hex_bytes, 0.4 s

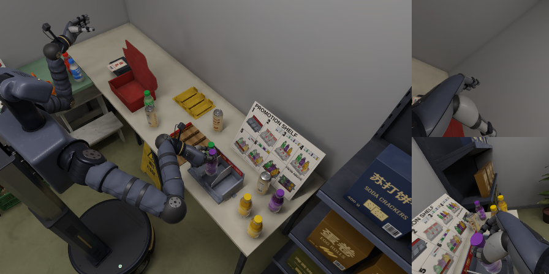R 19 1035 694, 67 58 48, 58 -1 -81, 16, tips 15 24 124, 15 65 125, 7 45 63, -10 42 56, -22 42 51. L -555 729 1228, 88 -5 47, 47 1 -88, 96, tips 15 12 123, 21 -106 124, 4 -106 125, -13 -107 122, -28 -104 102. Base. Camera 1272, -1 80 60, 100 1 0

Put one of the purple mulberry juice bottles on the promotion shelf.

74F7E7A547E2802813FCB800800800800800800800800800800800800800800800800800800800800800000800800800800800800800800800800800800800800800800800800
